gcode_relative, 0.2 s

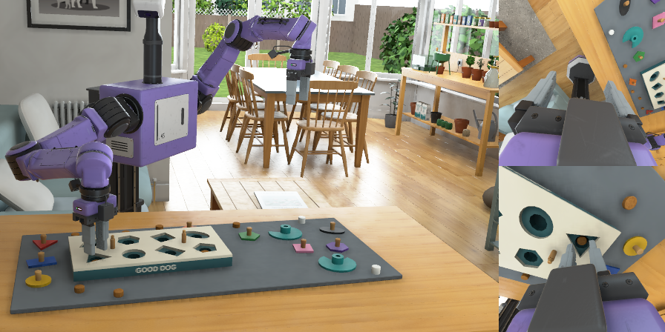R 329 -618 73, 0 0 -100, -11 -99 1, 28. L 530 94 367, 0 0 -100, 0 -100 0, 94. Base. Camera 1237 -1674 658, -42 87 -26, 89 45 5

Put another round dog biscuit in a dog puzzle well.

T1 G91 G1 X4.1 Y-10.7 Z0.9 A0.0 B0.1 C-0.5 S28.3
